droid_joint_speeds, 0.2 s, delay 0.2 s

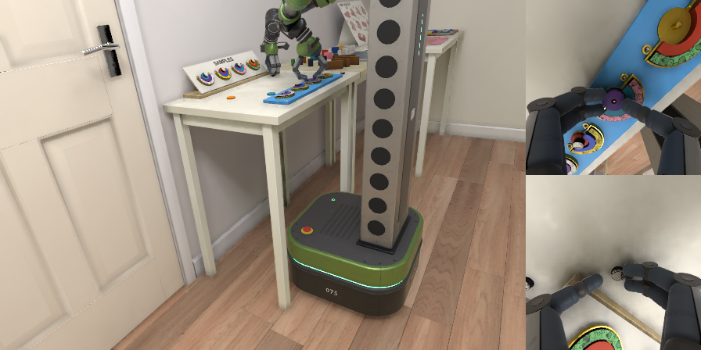R joints -11 -1 70 -41 -50 -107, 472 -197 806, 0 1 -100, -77 64 0, 25, tips 0 -22 129, 12 20 131, -12 21 131. L joints -50 -8 81 40 -83 71, 207 -44 822, -1 0 -100, -87 -49 1, 19, tips 0 18 129, 12 -18 131, -12 -19 131. Torso joints 817. Base. Camera -400 1168 1087, 53 -73 -44, -83 -55 -9

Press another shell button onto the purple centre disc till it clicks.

[-0.01, 0.01, -0.02, -0.01, 0.00, 0.01, 0.87, 0.000, 0.027, -0.001, 0.000, -0.026, 0.003, 0.000, -0.027, -0.002, 0.00, 0.00, 0.00, 0.00, 0.00, 0.00, 0.96, 0.000, 0.000, 0.000, 0.000, 0.000, 0.000, 0.000, 0.000, 0.000, 0.000, 0.000, 0.000, 0.00]
